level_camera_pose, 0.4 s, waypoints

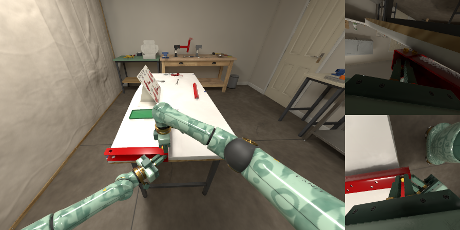R -32 454 361, 4 100 -3, 7 -3 -100, 10. L -43 491 354, 72 -2 69, -69 4 72, 10. Base. Head 0 35. Camera 533, 0 57 82, 100 0 0
R492614340504600497507497400010 L489623338572498569431504572010 B500500500 E500500

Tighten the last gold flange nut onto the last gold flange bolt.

R492614340503600498457499410000 L490623338572498569431504572000
